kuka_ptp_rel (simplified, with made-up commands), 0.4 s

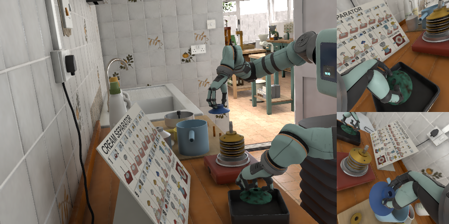R joints 41 58 -28 126 88 -99 63, 432 -186 203, 0 0 -100, 89 45 0, 27, tips 14 18 105, 21 58 106, 5 58 105. L joints 28 63 -35 98 101 -58 20, 460 262 65, -18 -32 -93, -91 42 3, 18, tips 14 -18 91, 14 -59 92, 5 -38 53. Torso joints 377. Base. Camera 747 1065 502, -9 -97 -23, -99 12 -10

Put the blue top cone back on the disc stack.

R: PTP_REL {A1 15.78, A2 -11.76, A3 -12.66, A4 -3.32, A5 -0.71, A6 -9.70, A7 17.80}
R: GRIP(12.5)
L: PTP_REL {A1 -0.01, A2 0.13, A3 0.04, A4 0.20, A5 -0.01, A6 0.00, A7 0.14}
L: GRIP(2.6)
